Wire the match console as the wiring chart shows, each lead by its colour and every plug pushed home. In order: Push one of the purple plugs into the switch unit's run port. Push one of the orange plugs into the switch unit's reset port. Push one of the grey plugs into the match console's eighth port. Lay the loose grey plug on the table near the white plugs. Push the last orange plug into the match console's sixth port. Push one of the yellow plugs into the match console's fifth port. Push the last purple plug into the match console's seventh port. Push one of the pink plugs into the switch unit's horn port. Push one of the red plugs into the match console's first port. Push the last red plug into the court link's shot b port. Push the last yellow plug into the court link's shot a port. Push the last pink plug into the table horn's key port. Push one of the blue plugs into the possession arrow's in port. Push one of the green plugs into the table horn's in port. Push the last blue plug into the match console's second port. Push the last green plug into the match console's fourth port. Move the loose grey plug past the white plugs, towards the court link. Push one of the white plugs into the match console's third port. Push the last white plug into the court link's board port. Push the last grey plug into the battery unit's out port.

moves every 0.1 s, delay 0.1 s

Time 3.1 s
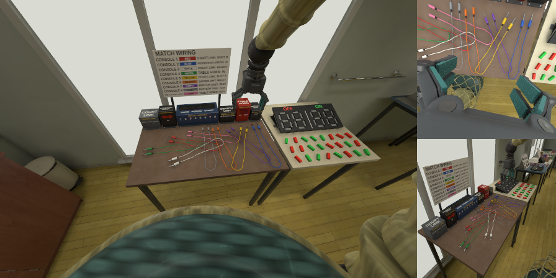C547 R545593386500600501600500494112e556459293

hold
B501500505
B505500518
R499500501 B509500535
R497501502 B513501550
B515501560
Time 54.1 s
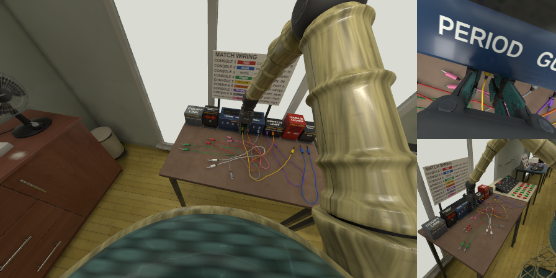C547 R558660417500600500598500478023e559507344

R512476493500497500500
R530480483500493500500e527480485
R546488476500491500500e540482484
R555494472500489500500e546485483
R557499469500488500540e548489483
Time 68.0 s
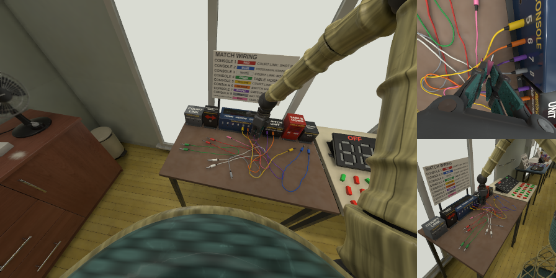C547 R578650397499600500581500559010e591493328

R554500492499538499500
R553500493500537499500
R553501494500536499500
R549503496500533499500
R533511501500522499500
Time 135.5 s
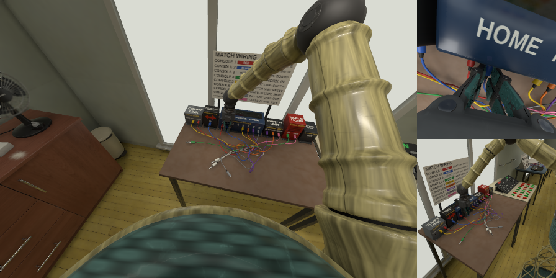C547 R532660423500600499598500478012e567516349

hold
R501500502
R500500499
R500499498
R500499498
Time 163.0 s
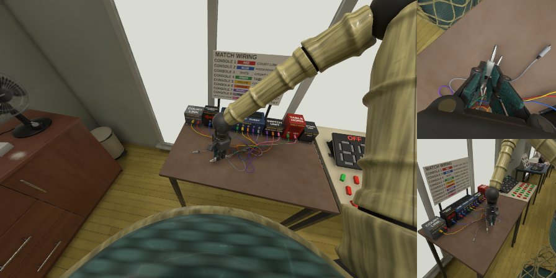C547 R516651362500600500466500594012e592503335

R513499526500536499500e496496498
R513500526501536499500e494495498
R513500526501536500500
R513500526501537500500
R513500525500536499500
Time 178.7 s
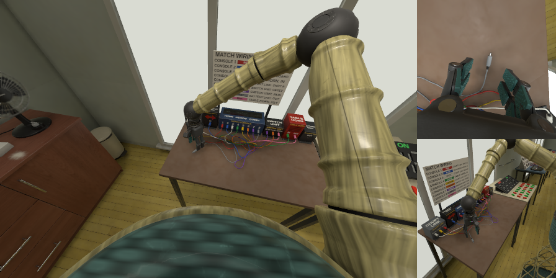C547 R483654384500600500435500576064e570523351

R499529502500493500461
R499525501500497500500e495519508
R499518500e497513505
R500512500
R500507500
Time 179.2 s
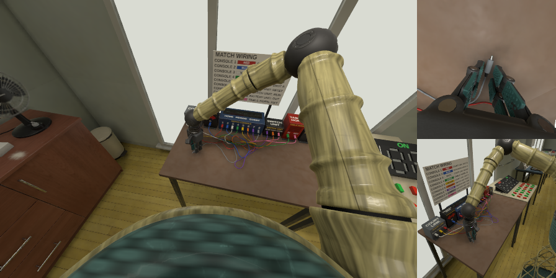C547 R482667385500600500428500570022e567531355

R500504500
hold
hold
R500503499500500500478
hold
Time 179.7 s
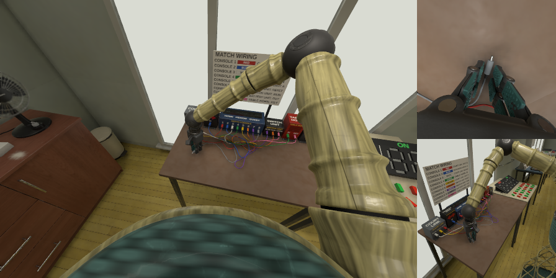C547 R482668385500600500428500570022e567531355

hold
hold
hold
hold
R500489499
R502475499
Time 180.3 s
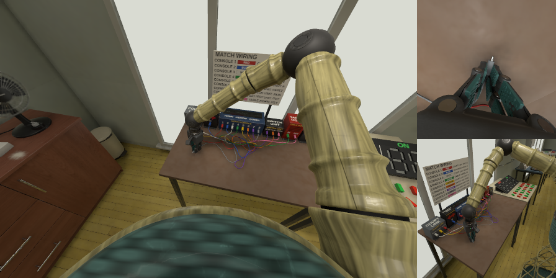C547 R482667385500600500428500570010e567530354

R508462500500503500500e517478490
R518459499500508500500e525473486
R534465500499514500500e532472483
R548475499499520500500e539475481
R557486499499524500500e541479480
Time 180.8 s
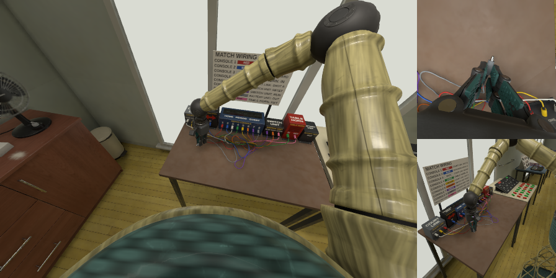C547 R496649385499600500444499583010e582516346

R561494499500526499500e539484480
R561499499500526499500
R560501499499526499500
R560502498499526499500e534490480
R560501499500525499500e534492480
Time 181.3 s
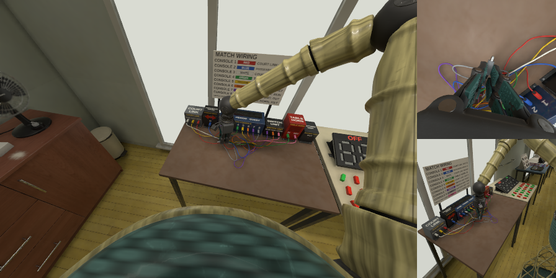C547 R529648384499600500490500599010e603509335

R561501499500525499500e531492479
R560501499500526499500e530493478
R559502499500526499500e530495478
R560502499500525499500e529495478
R560501499500525499500e527496477
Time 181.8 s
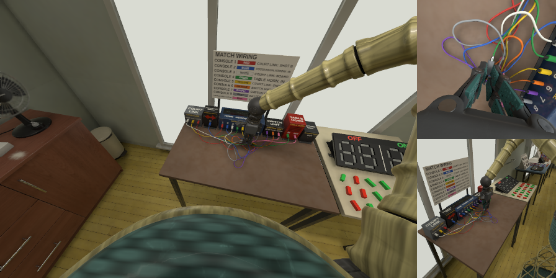C547 R563649384499600500538500593010e621506322

R559501498500526499500e526497477
R560501498500526499500e525498478
R560501499500525499500e523499479
R561501500500526499500e522501479
R559502499499526499500e520502480
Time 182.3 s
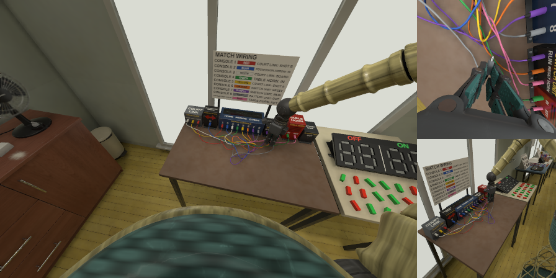C547 R596650383499600500577500563010e636506309

R559501499500525499500e519502481
R560501499500525499500e519503482
R560500500500526499500e517504483
R559502499500526499500e515505485
R559502499500525499500e514506486
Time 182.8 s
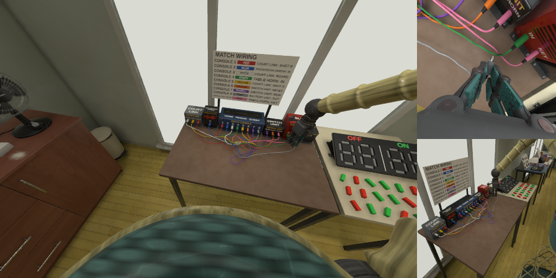C547 R629651382499600500598501519010e646508299

R559501499500525499500e514507488
R557503500500524499500e512509492
R551506502500521499500e509511497
R533513505500514499500e505514505
R515517508500506499500e501514512
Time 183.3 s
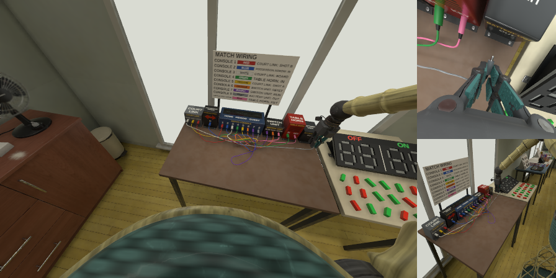C547 R657654383499600500598501479010e653515295

R504512506e499509510
hold
hold
hold
R500500500
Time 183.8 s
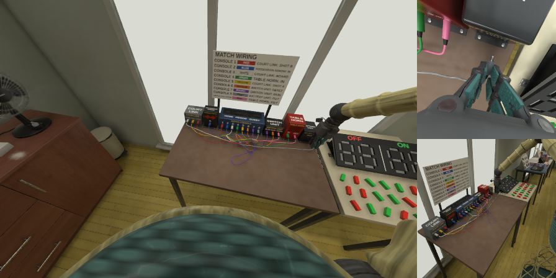C547 R658657385500600500598500478010e653517298

hold
hold
R499499501
hold
hold
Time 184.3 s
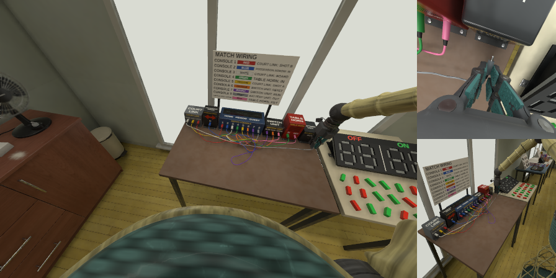C547 R658658385500600500598500478010e653517298

hold
hold
R499503508
R498506515500501500500
R498505515
R499502511
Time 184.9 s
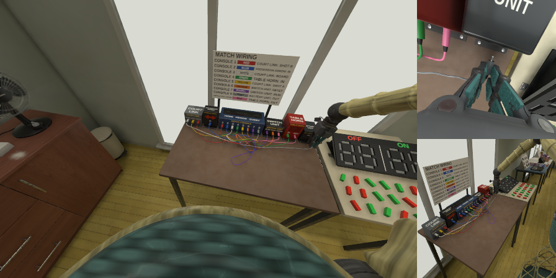C547 R658660389499600500597500477010e652520302

R500500509
R502499511
R502499512
R502500511
R502500509
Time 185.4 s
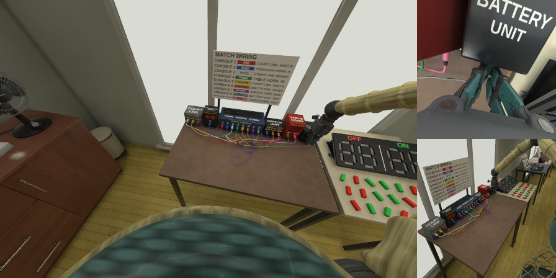C547 R659660394499600499597501477010e651523306

R501500504
R501500501
R500500498
R500500498
hold
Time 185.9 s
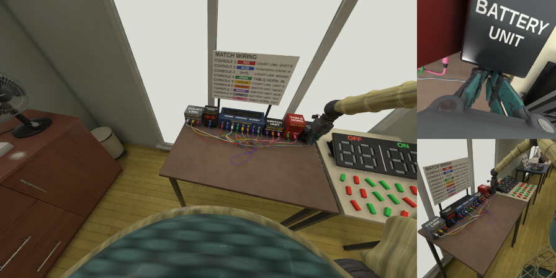C547 R659660394500600500597500477010e650522305

hold
hold
R499500499500500500515
R499500499500500500511
hold
hold
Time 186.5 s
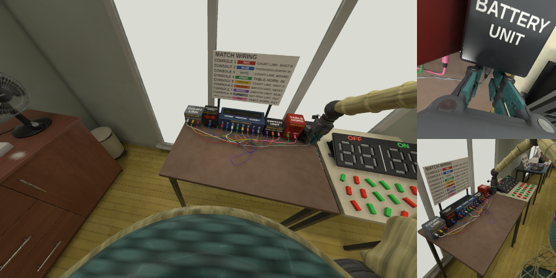C547 R659660394500600500597501477021e650522305

R500497499
R499486499e501494495
R497475497e501486488
R488469485e499475481
R478469472e497467475
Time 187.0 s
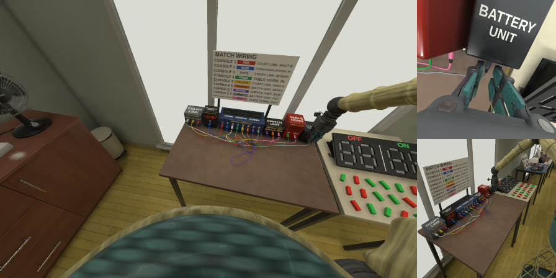C547 R657651391499600500597501477021e650515299

R472469465e494463472
R469470462499500499540e492463471
R469472461499500499540
R468472461499500500540
R469472461499500501540
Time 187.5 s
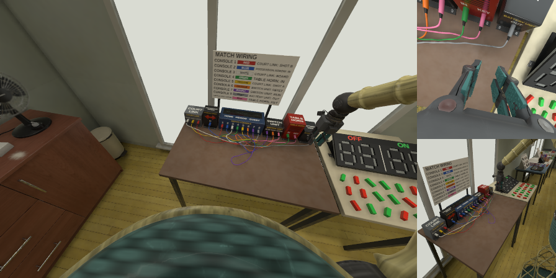C547 R641636371501600501597500477058e646495283

R471474463499500501540e490472470
R476479470499500500538e492479475
R483485479e493485483
R490493489
R496498496
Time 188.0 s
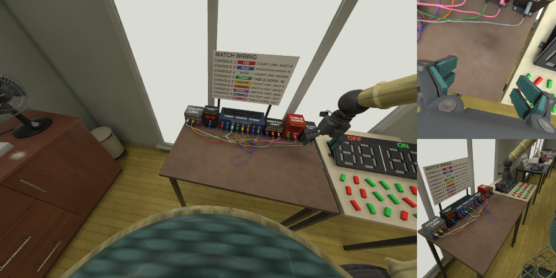C547 R630626357501600501597500477111e641484272

hold
hold
hold
hold
hold
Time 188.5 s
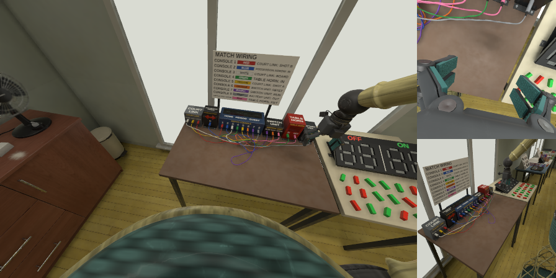C547 R630626357500600500597500477111e641484272

hold
hold
hold
hold
hold
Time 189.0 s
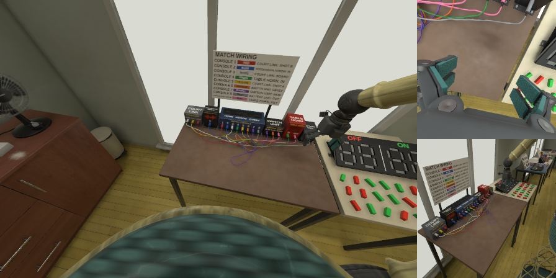C547 R630626357500600500597500477111e641484272

done
